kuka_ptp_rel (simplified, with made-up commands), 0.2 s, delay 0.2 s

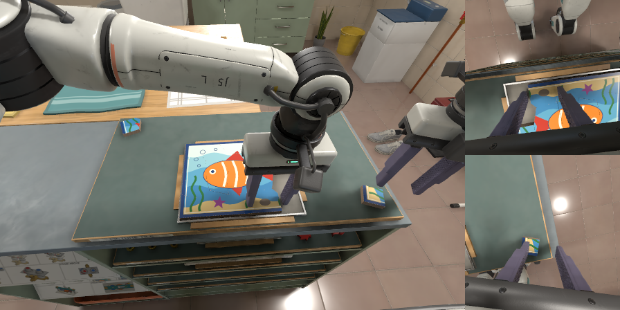R joints 115 81 -109 124 -84 92 64, 347 -358 74, 0 0 -100, -37 -93 0, 55. L joints 102 -7 -99 89 -78 84 -85, 349 -96 47, 1 7 -100, -1 100 7, 62. Torso joints 353. Base. Head -5 50. Camera 147 -6 437, 64 -5 -77, -8 -100 0

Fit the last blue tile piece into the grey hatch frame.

R: PTP_REL {A1 -0.34, A2 -0.28, A3 -0.11, A4 0.26, A5 -0.19, A6 -0.48, A7 0.50}
L: PTP_REL {A1 0.25, A2 5.81, A3 -0.14, A4 1.57, A5 -0.25, A6 0.51, A7 -2.83}
